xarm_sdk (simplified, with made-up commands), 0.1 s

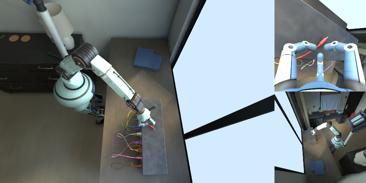R 495 -463 277, 38 -42 -82, -36 -89 29, 23, tips 0 -20 132, 17 10 132, -17 10 133. Base. Camera 324 -648 1208, 13 43 -89, 98 -20 5
arm.set_servo_cartesian([495.1, -462.6, 277.5, 160.8, -29.5, -12.6])
arm.set_gripper_position(137)
arm.move_thumb(0.0, -19.6, 132.4)
arm.move_index(16.9, 9.7, 132.5)
arm.move_middle(-16.7, 9.7, 132.6)
base.move(0.0, 0.0, 0.0)

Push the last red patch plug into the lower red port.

arm.set_servo_cartesian([496.5, -462.7, 273.4, 160.5, -29.7, -12.4])
arm.set_gripper_position(140)
arm.move_thumb(0.0, -20.1, 132.1)
arm.move_index(16.4, 9.4, 132.4)
arm.move_middle(-17.3, 10.0, 132.5)
base.move(-0.1, 0.0, 0.0)
